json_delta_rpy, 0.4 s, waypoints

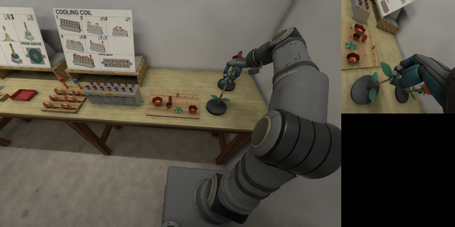R 491 -56 203, 4 0 -100, 79 61 4, 7, tips 13 27 105, 21 46 105, 6 47 106. Camera 14 164 547, 61 5 -79, 8 -100 0

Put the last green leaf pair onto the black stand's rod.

{"arm": {"position": {"x": 0.5, "y": 0.4, "z": -4.3}, "grip": 0.00, "thumb": {"thumb_x": -0.1, "thumb_y": 6.8, "thumb_z": -2.2}, "index": {"index_x": -1.4, "index_y": -3.7, "index_z": -0.5}, "middle": {"middle_x": -1.0, "middle_y": -3.6, "middle_z": -1.8}}}
